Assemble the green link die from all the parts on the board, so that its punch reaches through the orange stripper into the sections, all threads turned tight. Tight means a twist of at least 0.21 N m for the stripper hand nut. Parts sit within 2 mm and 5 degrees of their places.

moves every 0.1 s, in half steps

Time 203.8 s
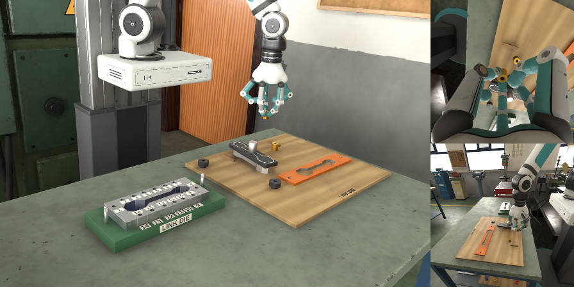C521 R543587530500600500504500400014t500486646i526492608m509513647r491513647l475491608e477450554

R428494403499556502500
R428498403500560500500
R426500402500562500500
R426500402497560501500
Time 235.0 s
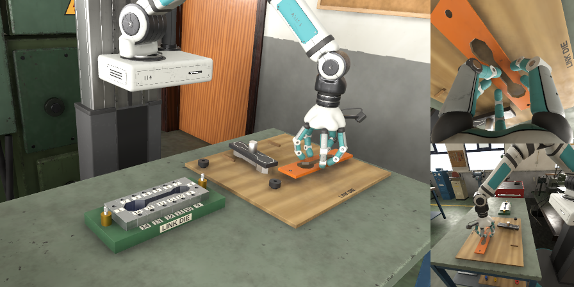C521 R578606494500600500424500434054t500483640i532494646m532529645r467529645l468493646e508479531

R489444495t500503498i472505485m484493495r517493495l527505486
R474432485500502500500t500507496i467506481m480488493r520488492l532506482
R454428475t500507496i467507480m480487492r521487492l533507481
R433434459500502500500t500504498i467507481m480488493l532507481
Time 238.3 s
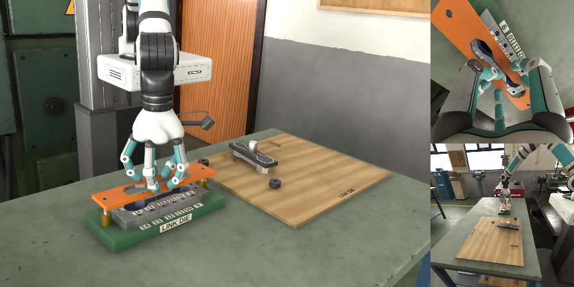C521 R477596429503600501426502433051t500486638i532493646m532529645r467529645l468493646e458468505

R498506504501500498500t500499500i472505485m484494496l527505486
R499504502t500501500i471506484m483492495r518492495l528506485
R497504501t500502499i470506483m482491494r518491494l529506484
R499506502t500503498i469506482m481490494r519490493l531506483
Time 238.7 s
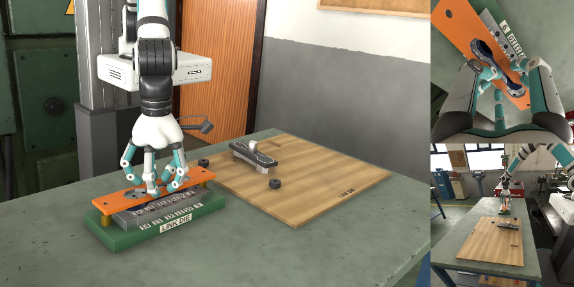C521 R477599429504600501426503433051t500486638i532493646m532529645r467529645l468493646e458469504

R498504504t500501499i470506483m482491494r518491494l529506484
R499500502t500499500i471506484m483492495r518492495l528506485
R499500502t500498501m483493495
R500502500t500499501m483492495
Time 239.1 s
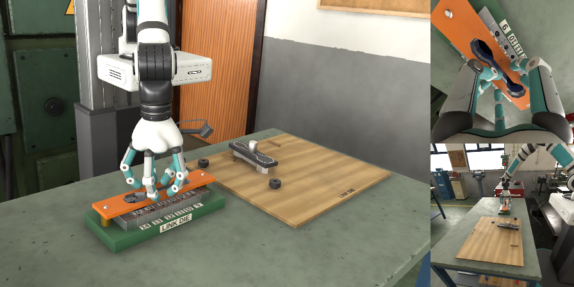C521 R477601429503600501426503433051t500486638i532493646m532529645r467529645l468493646e459470503

R501502503t500501500i469506483m481490494r519490494l531506483
R501502503t500503499i468507481m481489493r520489493l531507482
R498502504t500502499i469506482m481490494r519490493l531506483
Rt500499500i470506483m482492494r518491494l529506484
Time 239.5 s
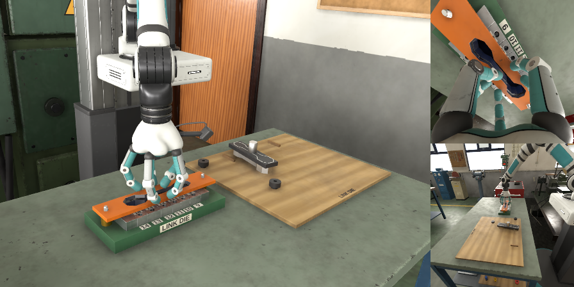C521 R477602429503600501426503433050t500488637i532493646m532529645r467529645l468493646e459470503

R499502502t500497502i472505486m484494496r517493496l527505486
Rt500496502i474505486m485495496r516495496l525505487
Rt500498501i473505486m484494496r516494496l527505486
hold
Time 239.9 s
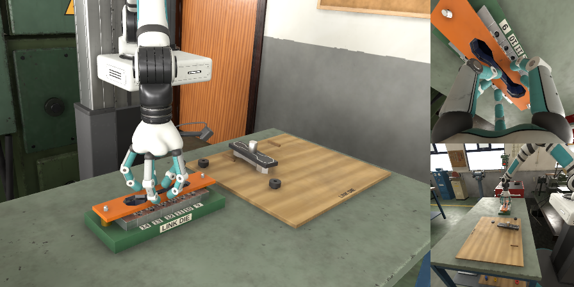C521 R477602429503600501426503433052t500485639i531493646m532529645r467529645l468493646e459470502

Rt500502499i471506484m483492495r518491495l529506485
Rt500503498i470506483m486488494r515487494l530506483
Rt500495502i477504488m489492496r512492496l522504489
Rt500471509i503496499m500506501r501506501l497496499
Rt500454510i529487501m510521502r490521502l472488501
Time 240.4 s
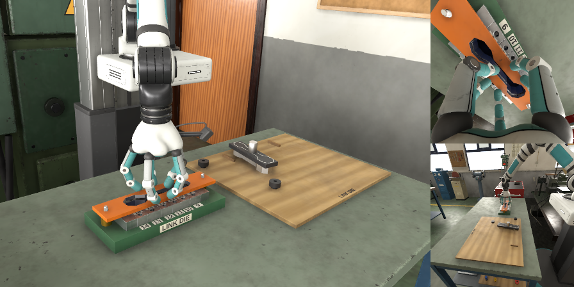C521 R477602429503600501426503433063t500470644i532492645m533529645r467529645l468492645e459471502

Rt500453505i536485501m513526502r487526502l465486501
Rt500469500i532488500m513526500r486527500l468489500
Ri516495499m503514499r497515499l484495499
Ri505498499m498506499r502506499
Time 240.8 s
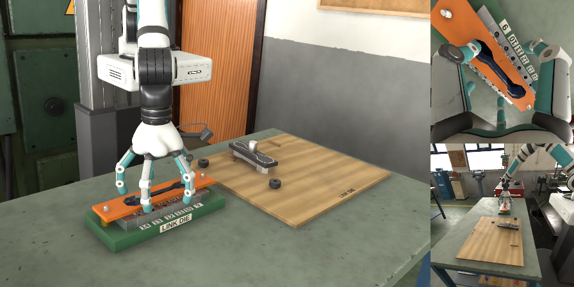C521 R477602429503600501426503433127t500430647i566478647m544557646r456558646l434479647e459471502

Rm497501500r504500500
hold
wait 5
R500498504
hold
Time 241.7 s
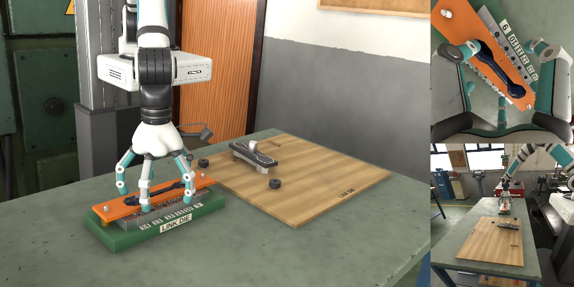C521 R477602430503600501426503433125t500430647i567478647m542557646r458557646l433479647e459470502

hold
R500490500t500501500m499499500r501499500l501500500
R501480503t500504500i496502500m497496500r503496500l504501500
R506474518500496500500t500508500i493503500m495493500r505494500l507502500
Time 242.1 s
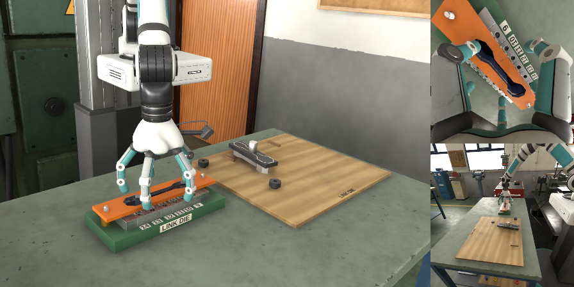C521 R477600430504600501426503433122t500431647i566478647m541556646r459556646l434479647e459469503

R511472535500488500500t500510500i490503500m494491500r506492500l510503500
R518476555499468502500t500509500i489503500m493491500r507491500l511503500
R525482571497446501500t500506500i489503500m493491500r507491500l511503500
R526488574498428499500t500504500i489504500m493491500r507490500l511504500
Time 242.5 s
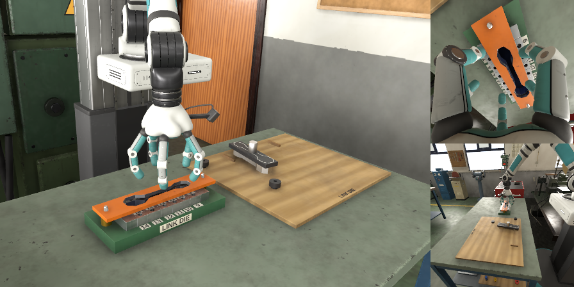C521 R481596441503600500444502417098t500442647i554482647m533546646r467546646l446482647e460462512

R524492568498416499500t500505500i489504500m493490500r507490500l511504500
R521496563497410501500t500507500i489504500m493490500r507490500l511504500
R522498561497410501500t500509500i489504500m493490500r507491500l512504500
R522498561500410500500t500510500i488504500m493491500r507491500l512504500
